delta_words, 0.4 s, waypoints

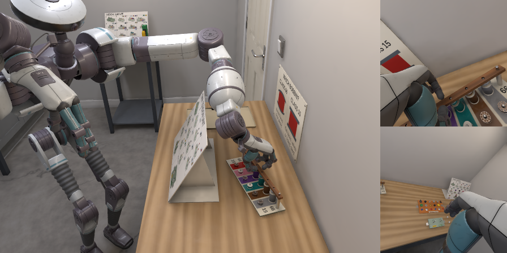R -295 374 576, 0 100 0, 77 0 -64, 119, tips 21 -14 152, 30 130 154, 6 130 155. L 238 780 907, 1 100 1, -96 2 -28, 7, tips 24 -39 133, 27 -77 136, 9 -54 83. Base. Camera 1643, -2 53 85, 100 4 0

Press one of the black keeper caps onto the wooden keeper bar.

R right 0i500500500m500500500 L right 16 up 29 away 37 cw 5 close 1t500500500i499500500m500500509 B500500500
